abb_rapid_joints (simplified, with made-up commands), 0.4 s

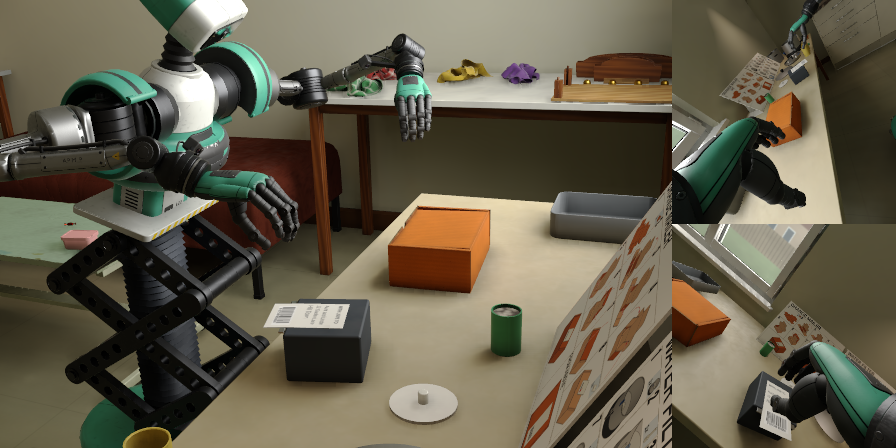R joints 107 114 -90 139 70 -31 25, 477 -335 916, 42 10 -90, 88 19 43, 30, tips 15 24 124, 21 69 125, 4 70 125, -13 70 122, -28 72 109. L joints 31 76 1 109 118 -77 -47, 473 290 921, 7 -20 -98, -36 91 -21, 84, tips 15 3 125, 21 -96 126, 4 -96 125, -13 -96 122, -28 -97 106. Torso joints 136. Base. Camera 1001 -1266 1311, -39 86 -34, 92 40 -6
T_ROB_R: MoveAbsJ [107.0,113.9,-89.7,138.6,69.6,-30.8,24.6], v10, fine, tool0;
T_ROB_R: g_MoveTo 29.9;
T_ROB_R: Set_thumb [14.6,24.4,124.2];
T_ROB_R: Set_index [20.8,69.0,125.1];
T_ROB_R: Set_middle [4.3,69.5,125.5];
T_ROB_R: Set_ring [-12.6,70.4,121.5];
T_ROB_R: Set_little [-28.1,71.9,109.5];
T_ROB_L: MoveAbsJ [31.3,75.7,1.0,108.8,118.4,-76.5,-46.8], v10, fine, tool0;
T_ROB_L: g_MoveTo 83.5;
T_ROB_L: Set_thumb [14.7,2.5,124.7];
T_ROB_L: Set_index [20.7,-96.1,125.8];
T_ROB_L: Set_middle [3.8,-95.9,125.2];
T_ROB_L: Set_ring [-12.8,-96.4,121.6];
T_ROB_L: Set_little [-28.2,-97.0,105.8];
Set_torso [136.4];
Set_base [0.0,0.0,0.0];

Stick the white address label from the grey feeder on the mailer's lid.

T_ROB_R: MoveAbsJ [107.4,125.6,-95.2,135.6,96.4,-21.7,-10.3], v150, fine, tool0;
T_ROB_R: Set_thumb [14.6,24.1,124.3];
T_ROB_R: Set_index [20.7,69.2,125.1];
T_ROB_R: Set_middle [3.8,70.1,125.1];
T_ROB_R: Set_ring [-12.6,71.2,121.5];
T_ROB_R: Set_little [-28.0,71.8,109.4];
T_ROB_L: MoveAbsJ [31.6,75.6,0.5,108.7,118.2,-76.5,-46.8], v10, fine, tool0;
T_ROB_L: g_MoveTo 84.3;
T_ROB_L: Set_thumb [14.7,2.7,124.7];
T_ROB_L: Set_middle [3.8,-96.5,125.2];
T_ROB_L: Set_ring [-12.7,-96.6,121.6];
Set_torso [137.9];
Set_base [0.1,0.0,0.0];
